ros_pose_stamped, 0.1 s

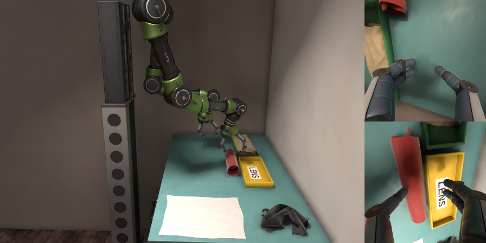R 466 10 888, 30 0 -95, 95 -1 30, 71, tips 0 -44 146, 12 44 147, -12 44 147. L 344 222 895, 24 0 -97, -97 0 -24, 39, tips 0 29 145, 12 -27 147, -12 -28 147. Base. Camera 266 -1498 1491, -5 96 -28, 100 5 -1
right_pose: {position: {x: 0.4664, y: 0.0099, z: 0.8876}, orientation: {x: 0.702, y: 0.696, z: 0.107, w: 0.105}}
right_gripper: {position: 0.0709}
right_thumb: {thumb_x: 0.0000, thumb_y: -0.0437, thumb_z: 0.1456}
right_index: {index_x: 0.0115, index_y: 0.0444, index_z: 0.1467}
right_middle: {middle_x: -0.0115, middle_y: 0.0442, middle_z: 0.1468}
left_pose: {position: {x: 0.3442, y: 0.2222, z: 0.8946}, orientation: {x: -0.701, y: 0.703, z: -0.086, w: 0.085}}
left_gripper: {position: 0.0389}
left_thumb: {thumb_x: 0.0000, thumb_y: 0.0285, thumb_z: 0.1452}
left_index: {index_x: 0.0115, index_y: -0.0274, index_z: 0.1465}
left_middle: {middle_x: -0.0115, middle_y: -0.0275, middle_z: 0.1468}
base: {forward: 0.0000, left: 0.0000, turn_left: 0.000}

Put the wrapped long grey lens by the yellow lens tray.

right_pose: {position: {x: 0.4525, y: 0.0106, z: 0.8758}, orientation: {x: 0.700, y: 0.695, z: 0.119, w: 0.118}}
right_gripper: {position: 0.0753}
right_thumb: {thumb_x: 0.0000, thumb_y: -0.0477, thumb_z: 0.1456}
right_index: {index_x: 0.0115, index_y: 0.0464, index_z: 0.1467}
right_middle: {middle_x: -0.0115, middle_y: 0.0462, middle_z: 0.1468}
left_pose: {position: {x: 0.3447, y: 0.2222, z: 0.8945}, orientation: {x: -0.701, y: 0.703, z: -0.086, w: 0.085}}
left_gripper: {position: 0.0387}
left_thumb: {thumb_x: 0.0000, thumb_y: 0.0283, thumb_z: 0.1451}
left_index: {index_x: 0.0115, index_y: -0.0277, index_z: 0.1463}
base: {forward: 0.0000, left: -0.0001, turn_left: 0.000}
